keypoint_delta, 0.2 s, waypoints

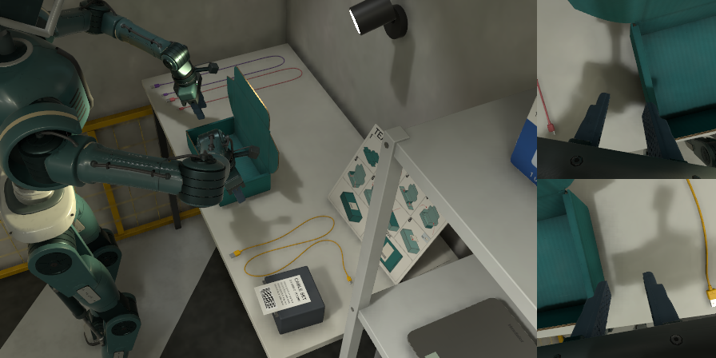R -82 1162 1026, 24 96 12, 44 0 -90, 38. L -201 1149 1346, 25 97 5, -4 7 -100, 38. Base. Camera 2072, 0 73 68, 100 0 0

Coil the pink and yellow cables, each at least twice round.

R513513455473506492482506486 L499499527451506490506503485 B500500500
